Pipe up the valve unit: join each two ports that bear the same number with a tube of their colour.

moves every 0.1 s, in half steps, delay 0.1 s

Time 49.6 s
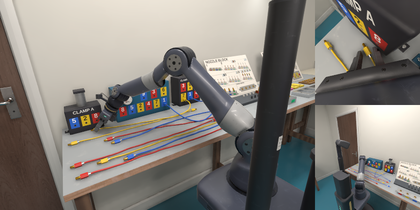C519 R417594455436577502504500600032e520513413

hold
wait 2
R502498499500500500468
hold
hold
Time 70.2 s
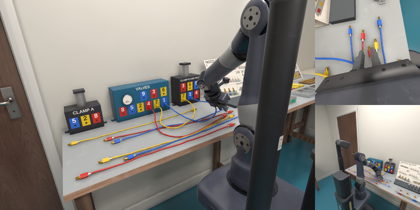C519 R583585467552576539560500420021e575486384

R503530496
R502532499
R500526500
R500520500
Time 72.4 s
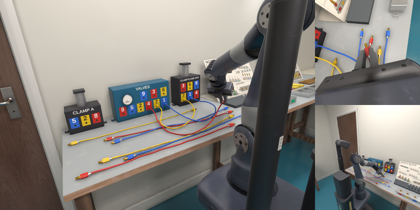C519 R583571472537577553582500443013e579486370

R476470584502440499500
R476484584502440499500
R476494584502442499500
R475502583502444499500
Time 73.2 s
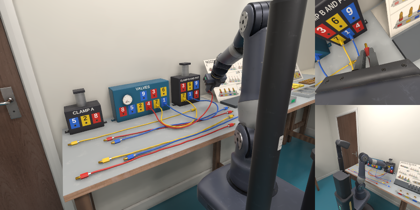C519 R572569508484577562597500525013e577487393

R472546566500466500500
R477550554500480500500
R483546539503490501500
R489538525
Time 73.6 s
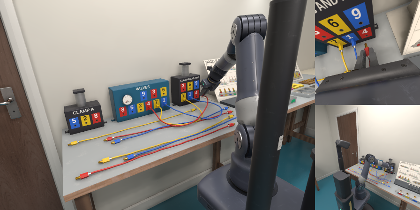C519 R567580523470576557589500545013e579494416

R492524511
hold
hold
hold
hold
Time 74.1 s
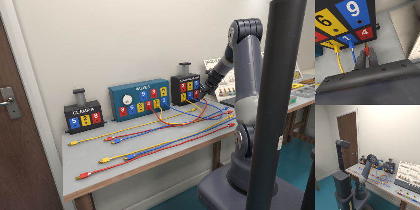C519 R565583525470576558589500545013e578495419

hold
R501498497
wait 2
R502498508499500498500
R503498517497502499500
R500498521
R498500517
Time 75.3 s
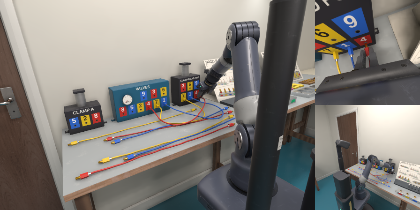C519 R565583530471577557590500545013e578497422

R492500514
R490498519
R487498526
R486498528
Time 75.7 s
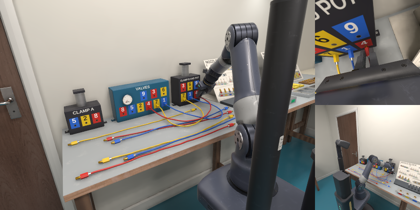C519 R564583532472578556589501545013e578498425

R484498532
R482496538
hold
R489498525
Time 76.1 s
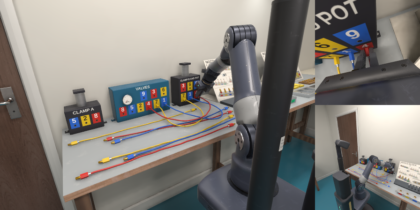C519 R563583534472579554589501545014e577499427

R493498516
R498498508
R502498499
R505498493
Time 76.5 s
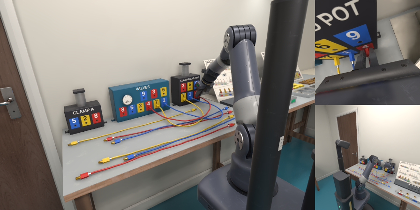C519 R563583534472578555589501545013e577499426

R504498491
hold
hold
R503498494497502499519
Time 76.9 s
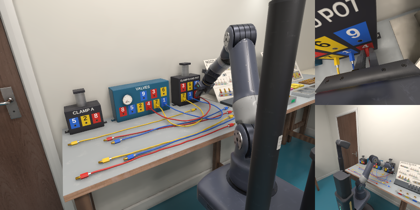C519 R563583534471576558589500545013e577498425

R503498496
hold
R501496497
R506480485
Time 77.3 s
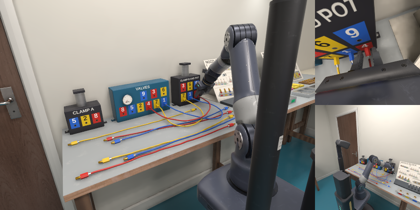C519 R563583533472577557590500544032e577498425

R515462469500504500500
R529452438502524499500
R538456412500544500500
R538468408500552500500
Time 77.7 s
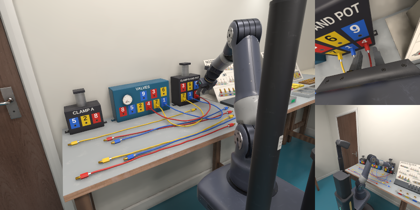C519 R567577526476577559593500537032e578494416

R534484417500554500500
R531490423500554500500
R526494428500554500500
R527498430500556500500
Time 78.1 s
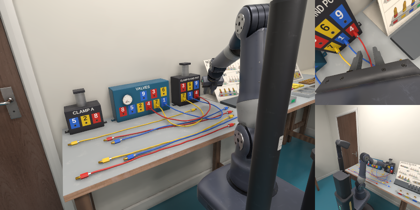C519 R574572508501577564600500498032e576487395

R532502425498560501500
R535504419498564501500
R537508415499566498500
R538516412499566498500
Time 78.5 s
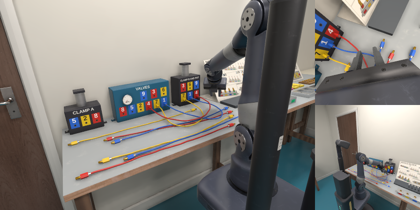C519 R581572491529577557589500454032e575486384

R540534407500566500500
R538546408500560500500
R528552432499540498500
R516546459497522499500
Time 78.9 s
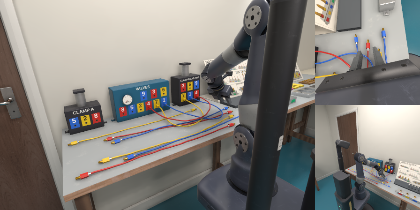C519 R589578471552576538558500419032e576486381

R507528480498510501500
hold
hold
hold
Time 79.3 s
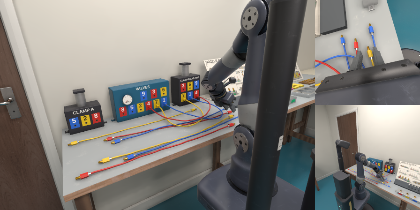C519 R591585466556577532550500413032e575486384

hold
hold
R501502502
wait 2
R500502500500500500489
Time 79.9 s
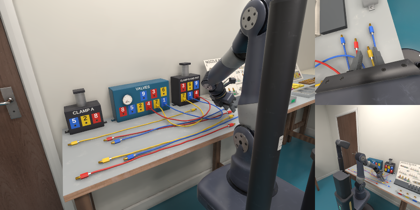C519 R591585466556577532550499413032e575486384

R501510497500494500500
R502520495501490502500
R502530495
R499534498500498500500
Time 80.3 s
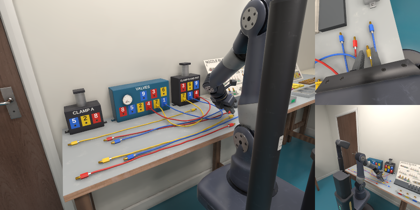C519 R591588465554577534553500415021e575486384

R500530500
R500520500
hold
R500508500
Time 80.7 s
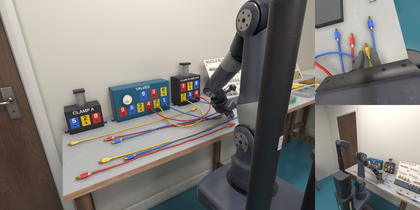C519 R591593465555576535554500416021e574486389

hold
hold
R502506499499500503479
hold
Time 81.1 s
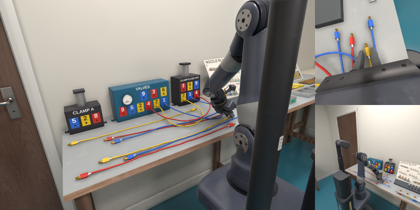C519 R591593465555576535554499416021e573486390

R500506500
hold
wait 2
R497488504501496502500
R495468507501492502500
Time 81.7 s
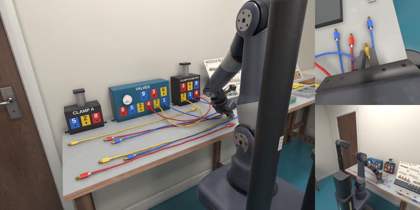C519 R591593465555576534554499416015e574486389

R489444517501480502500
R482430529500464500500
R470428544502450499500
R460436556502440499500
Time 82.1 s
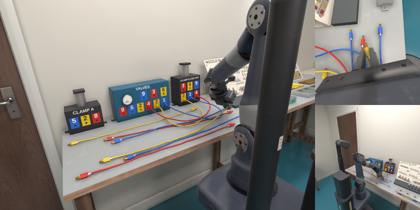C519 R588580470546577545570500429015e576486379

R455448564500436500500
R455460564500436500500
R457470563502438499500
R458476560502440499500
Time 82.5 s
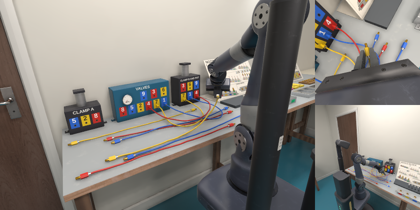C519 R577569485516577562597500475015e577486374

R458480560500442500500
R459482562500444500500
R455486566502444499500
R449490572502442499500
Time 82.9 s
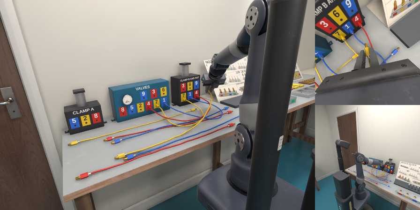C519 R567565499489577563599500517015e576486385

R445496579501448502500
R450502574501464502500
R459508562500478500500
R468512545
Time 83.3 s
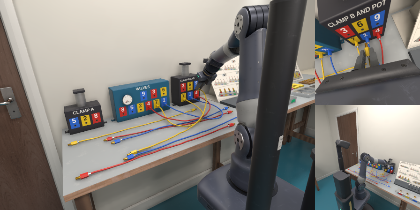C519 R558565513472576558590500543015e576488399

R480512530
R492506511
hold
R502500499
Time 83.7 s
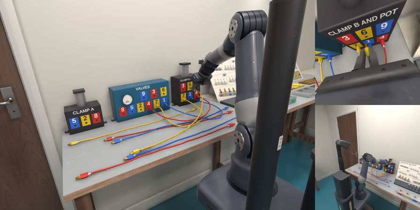C519 R554567519471576557589500545015e575490407

hold
R501500502
R500498509500498500500
R502498515
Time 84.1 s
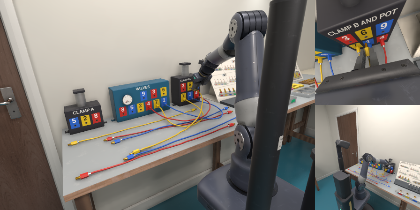C519 R554567520470576557589500546015e575490408

R501500518
R498498517
R495498512
R494498510
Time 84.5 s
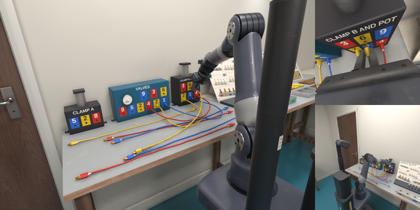C519 R554567523470576557589500546015e575491411

R494500510
R493500513
R493498516
R490498519
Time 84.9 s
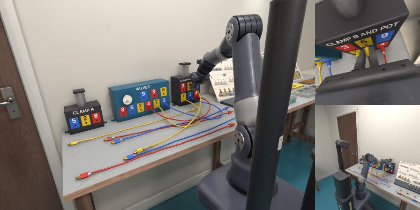C519 R553567525470577557589500546015e574492413

R487498526
R486500528
R484500532
R484500529
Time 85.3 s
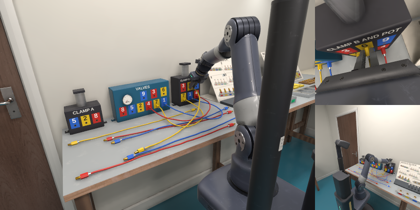C519 R552567527471578555589501546015e574494416

hold
R488498523
R493498513
R497500504
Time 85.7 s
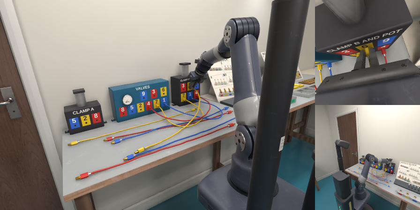C519 R551567528471579555589500546015e573494417

R503500496
R504500491
hold
hold
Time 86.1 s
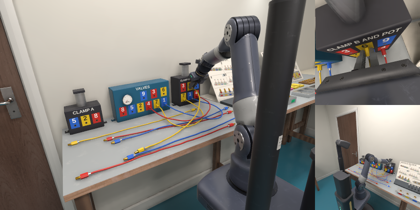C519 R551567528470576558589500546015e574493415

R502500495499498498510
R503500496497498499506
R502498499
R501496497
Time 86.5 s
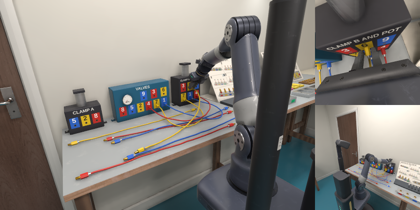C519 R552567527470576557588500547021e574493415

R503482485
R502464467
R487458436502492499500
R467462408500480500500
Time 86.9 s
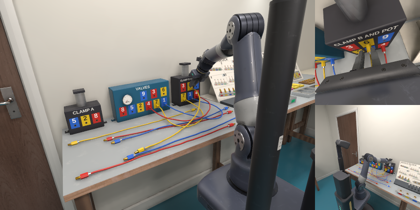C519 R552562522470577557588500547021e574491411

R453472396500472500500
R445482393500468500500
R438490393500464500500
R435492392498458501500
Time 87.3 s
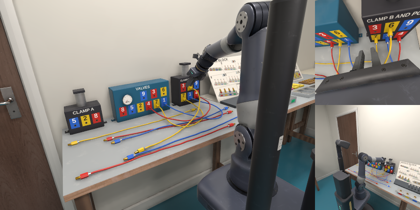C519 R539557497457576548573499568021e575486389

R435494392498454501500
R435496392498452501500
R434498393500450500500
R434500393500448500500
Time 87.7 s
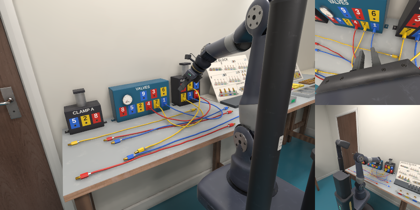C519 R526556476444576532550500587021e576486380

R434502393497448499500
R432504394497448499500
R431508392498446501500
R433510391498446501500
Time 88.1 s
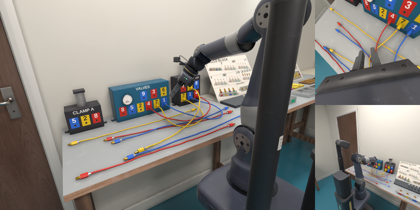C519 R511557453437577509513499599021e579486373

R434514393498448501500
R435518396500452500500
R436526398500454500500
R437532400498456501500
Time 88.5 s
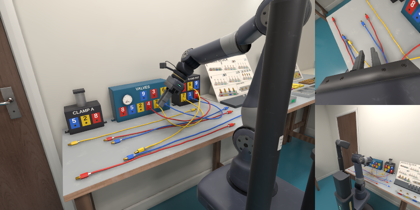C519 R495561427439577483472499596021e580486375

R439540403498460501500
R442550409498464501500
R450566418500468500500
R459576431500474500500
